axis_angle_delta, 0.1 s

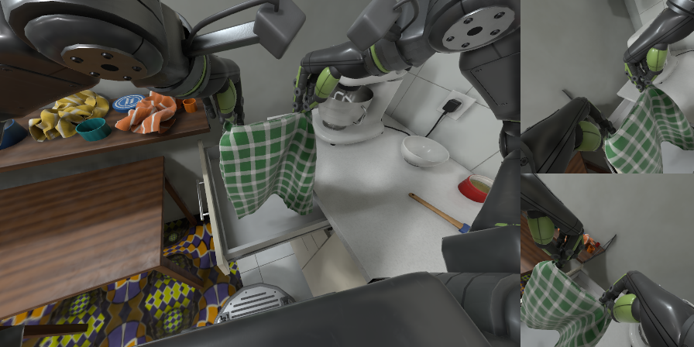R 386 -165 1239, 16 15 -98, 92 33 20, 0, tips 11 53 121, 23 56 127, 4 66 124, -12 53 120, -27 56 109. L 372 -31 1240, 15 -15 -98, -93 31 -19, 0, tips 10 -55 118, 22 -48 125, 5 -69 124, -13 -55 122, -28 -56 109. Base. Head -12 50. Camera 98 -18 1422, 63 -13 -77, -21 -98 0

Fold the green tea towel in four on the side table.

right position: 0.0 -0.1 0.0; rotation: -0.36 -0.49 -0.80 0.2; thumb: 0.8 2.1 -1.1; index: -0.4 -2.4 -1.0; middle: 0.0 -0.5 -0.2; ring: 0.0 -0.1 0.0; little: 0.0 0.0 0.0
left position: 0.0 0.0 0.0; rotation: -0.75 0.66 0.08 0.1; thumb: 0.9 -1.5 -0.9; index: -0.3 1.9 -0.9; middle: 0.0 0.3 -0.1; ring: 0.0 0.0 0.0
base: 0.0 0.0 0.0
